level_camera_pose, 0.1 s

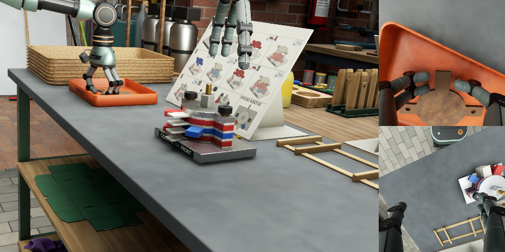R 77 87 793, 0 100 0, -20 0 98, 126, tips 0 -75 146, 12 74 147, -12 74 147. L -235 305 1359, 0 100 0, -80 0 60, 37, tips 0 28 129, 12 -26 131, -12 -27 130. Base. Camera 317, 2 27 96, 100 -9 0
R519522448500600500480500598126t500500500i500500500m500500500 L441576590500600500420500560037t500500500i500500500m500500500 B500500500

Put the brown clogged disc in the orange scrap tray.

L441569590500600500420500560037i500500499
